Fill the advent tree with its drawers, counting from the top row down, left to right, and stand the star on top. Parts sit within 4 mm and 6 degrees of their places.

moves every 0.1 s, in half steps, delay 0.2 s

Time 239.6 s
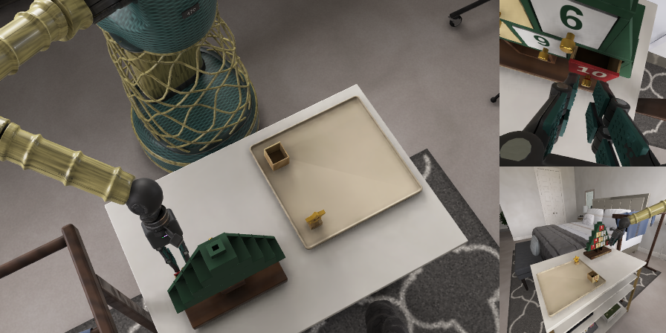C566 R432843340521590461411500454016e318742403

hold
R505500496
R506498490
R508498485
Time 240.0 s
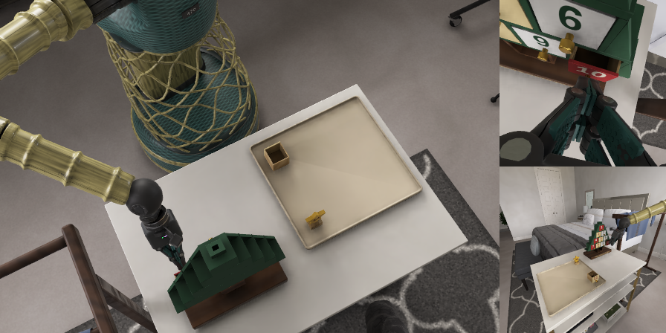C566 R432843339521590461411501454000e318742403

R511500481
R510500484
R507500488
R505498493
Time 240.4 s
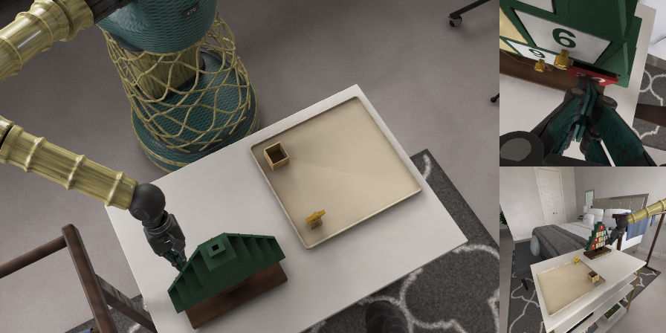C566 R434843336521590461411500454000e321741401

hold
hold
R500498500
R499498503
R494498514
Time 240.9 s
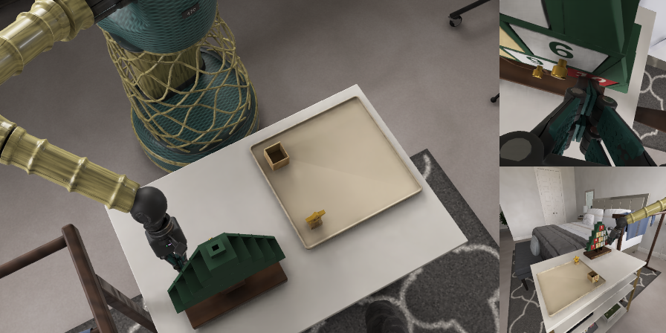C566 R434843334521590461411500454000e323741401

R487500528
R487500551500502500500e472504511
R493502572e472504511
R514502584e494494505
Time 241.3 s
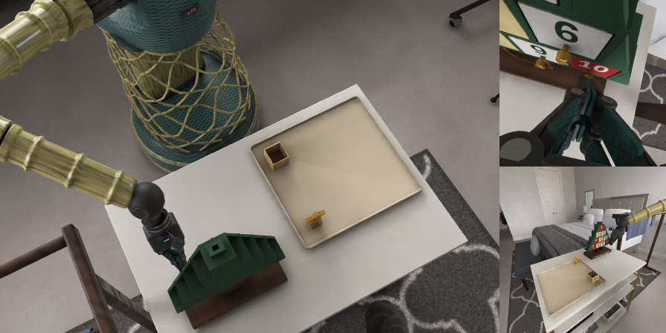C566 R433843337521590461411500454000e320741402

R538504593501500502540e523480498
R554506592501500502540e547472491
R562506590500500500540e560472486
R563504589500500500540e568470485
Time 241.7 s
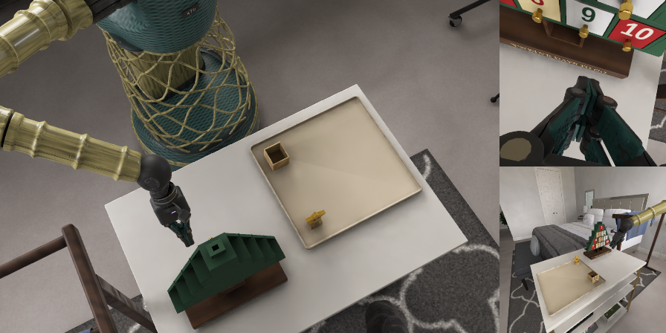C566 R437844357520590460411500455003e319740403

R561506588503498501529e571472486
R563506587e573474487
R563504587e579476488
R562506586e584478490
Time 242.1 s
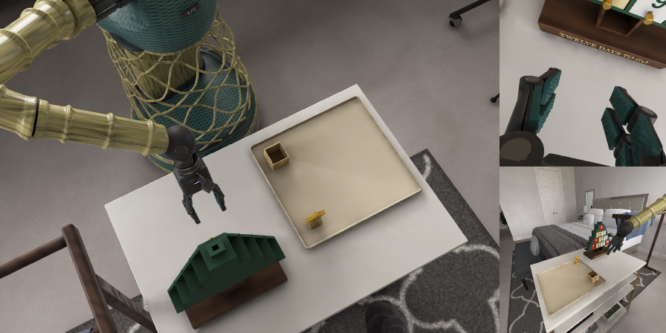C566 R449845374520590460411500455064e333733400

R562504586e590480492
R563506587e595482494
R563506587e598484497
R563506587e600486500
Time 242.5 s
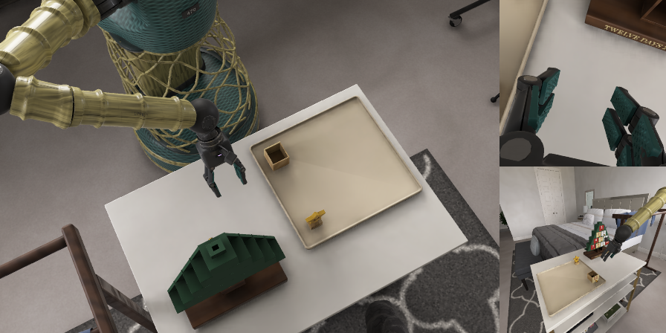C566 R462846393520590461411500455066e353728398

R563504587e602488504
R560506587e602490508
R558508583e601494511
R552508575502500499500e591498514
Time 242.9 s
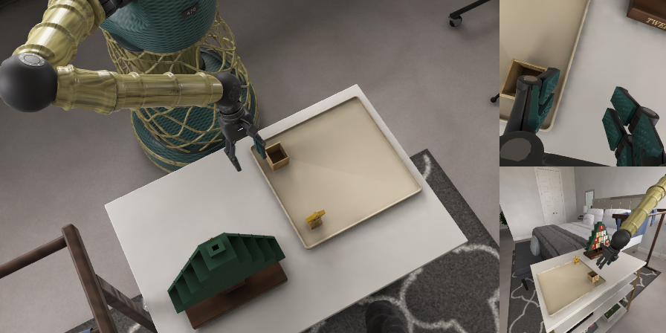C566 R478847415520590461411500455066e375724398

R544512563e578502513
R531514545e557508508
R519516526
R508510512
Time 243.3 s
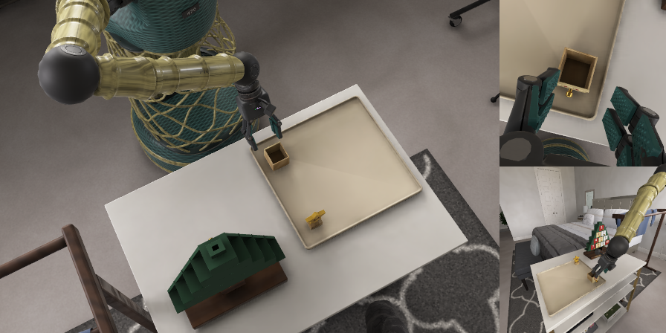C566 R488850430520590461411500455066e396723401

hold
hold
hold
hold
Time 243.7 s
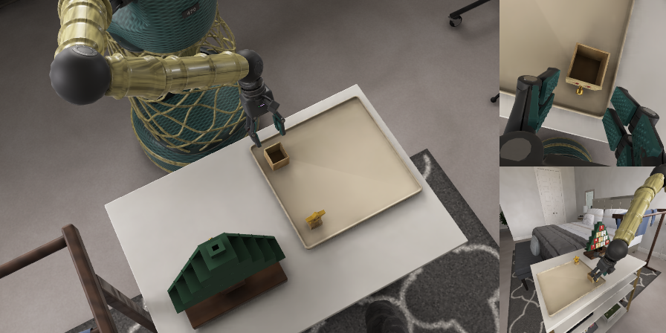C566 R490851432520590461411500455066e401725401

hold
R503512496
R505526493
R507540492
R505544496498500501500
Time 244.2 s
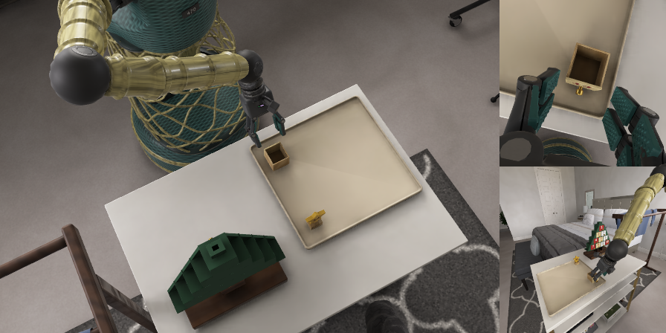C566 R490852432520590461411500455066e402725401

R501538497
R500530500
R500516500
hold
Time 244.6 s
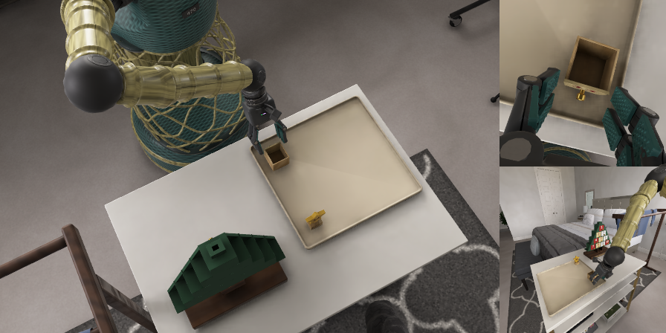C566 R491861430520590461411500455066e407731399

hold
R501500502500500500483
hold
hold
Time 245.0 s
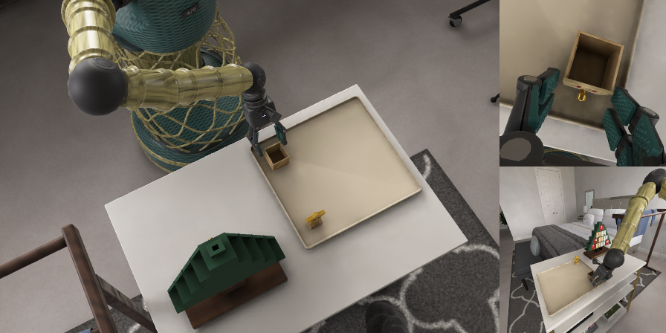C566 R491863430520590461411500455066e408732399

hold
hold
R500500500500500500495
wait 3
R500484500e488494499
R499464498
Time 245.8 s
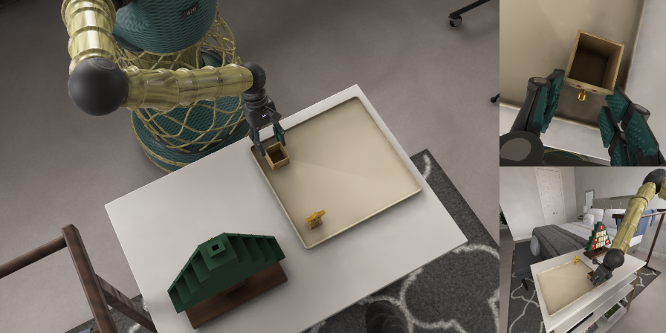C566 R491863430520590461411500455053e408732399

R495438494
R488420484
R471432459e415462504
R455456435e400486491
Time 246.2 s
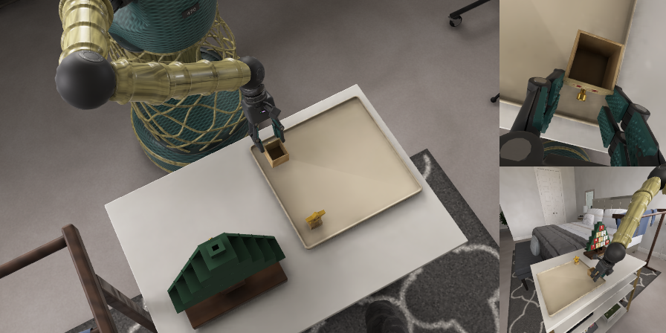C566 R490853429520590461411500454053e403727400

R443488419e396506484
R437506413e400516482
R437514413e404522485
R437516413e407524487
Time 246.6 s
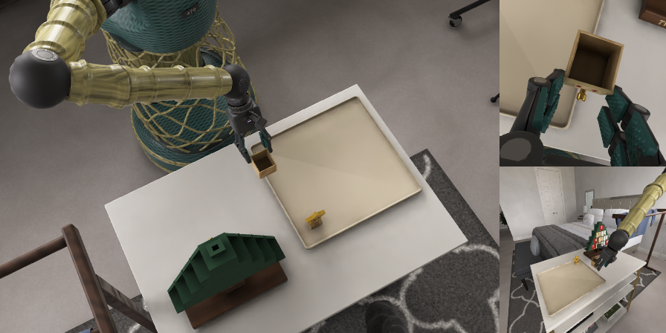C566 R482846417520590461411500454053e382723399

R437516413e409526491
R435516412e411526495
R436516413e412528498
R437514413497502499500
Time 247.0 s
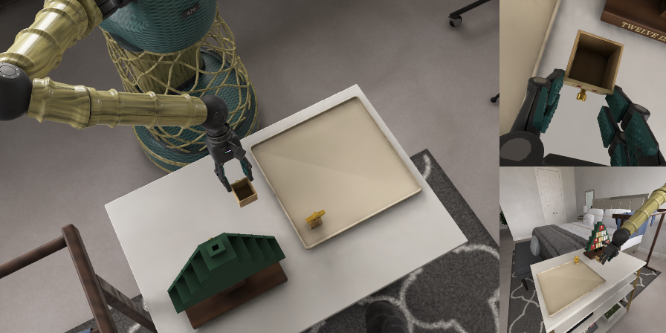C566 R466850395520590461411500454053e361729396

R440514413
R445514414
R455512417
R470510424e467520501
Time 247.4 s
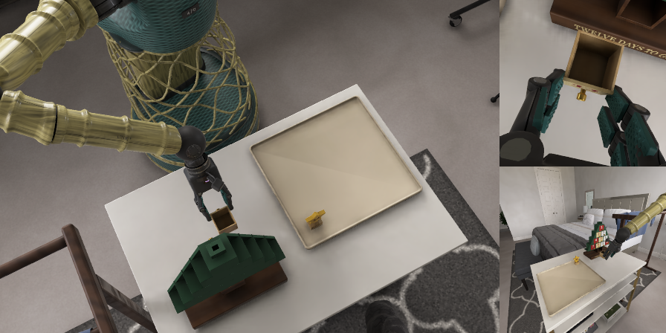C566 R454853378520590461411500455053e343735396

R489504441e488514497
R502500459
R508498476
R509498487
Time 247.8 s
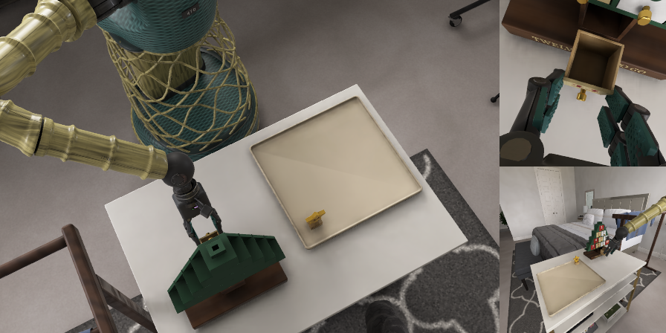C566 R447855361520590461411500455053e335739397

R505498493
R504498494
hold
hold
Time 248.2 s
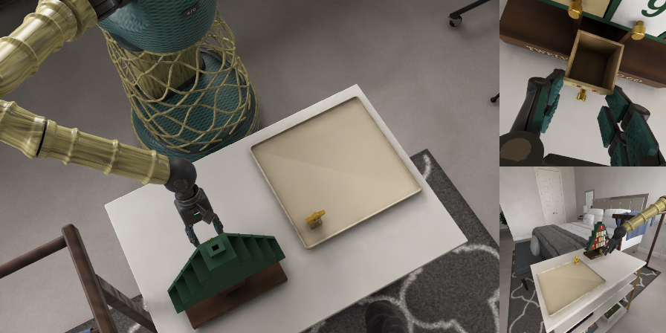C566 R448855358520590460411500455053e337739396

R501500502
hold
hold
R503498496500498500500
R506498490
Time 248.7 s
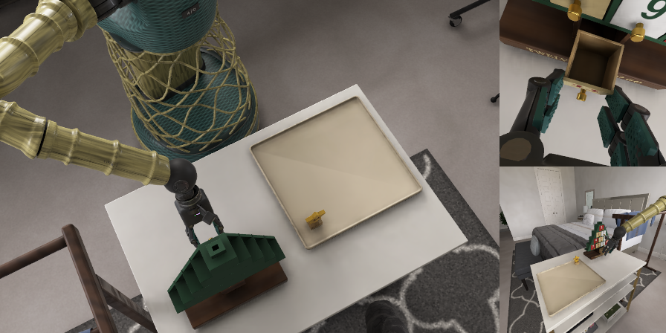C566 R448855357520590460411500455053e337739396

R507500488
R507500488
R509498487
R510498484
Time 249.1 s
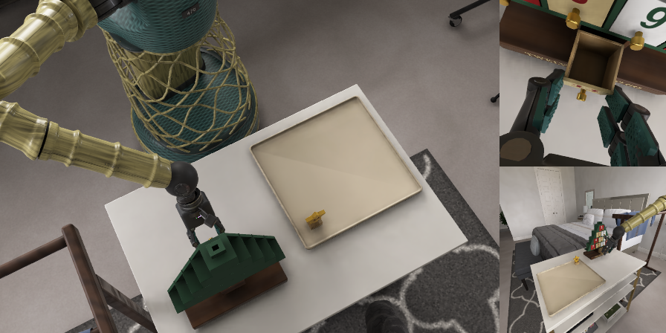C566 R450855355520590461411500454053e339738396

R514500473
R516502465
R517500467e521506492
R516498474e514506493
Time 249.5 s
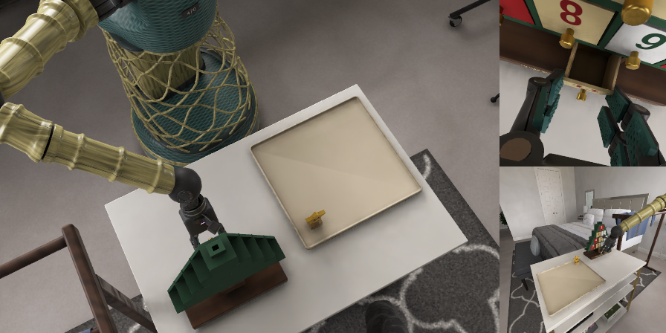C566 R452855350520590461411500454053e342738395

R508498485
hold
hold
hold
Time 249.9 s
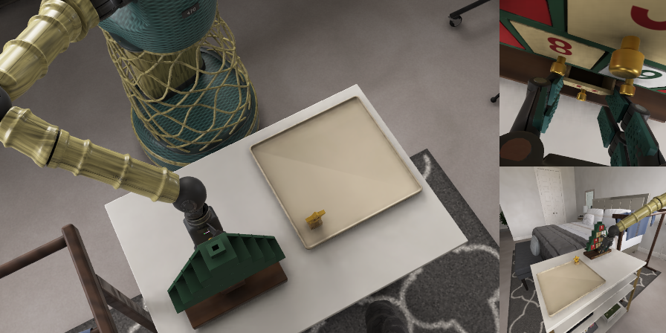C566 R455856345520590461411500454053e345739394

R501500502500500500510
R501500502500500500509
hold
hold
R499498503
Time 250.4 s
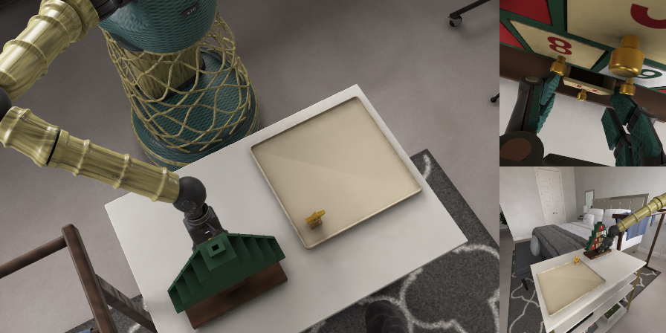C566 R455856345520590461411500454063e345739394

R494500516
R489502528
R489502523
R495500512
hold
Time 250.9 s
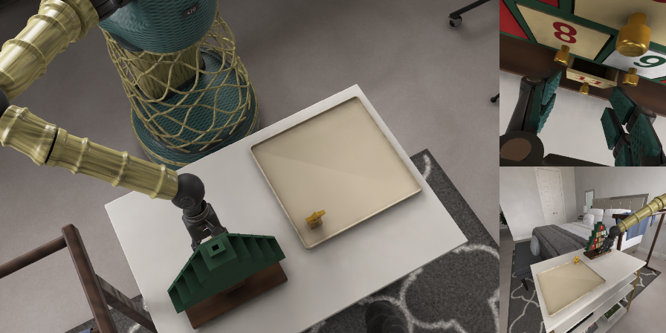C566 R453856348520590460411500454062e344739394

hold
R500500500501500502460
R500500500500500500460
R501500502500500500460
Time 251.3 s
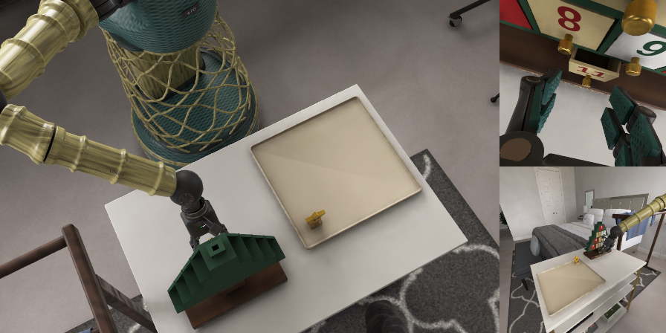C566 R453856350520590460411500454062e343739394

R501500502500500500460
R500498500500500500478
hold
R502498499
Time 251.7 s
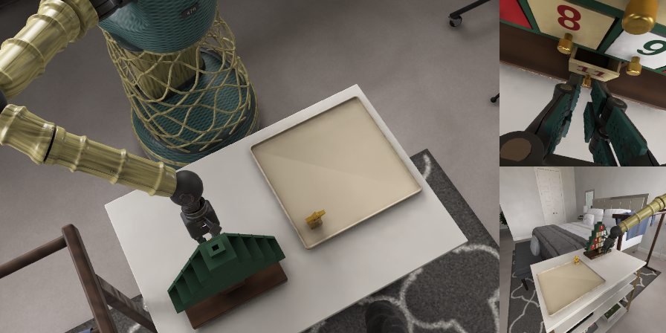C566 R453856350520590461411500454006e343739394

R507500492
R512500483
R512500479
R511498477e509506496
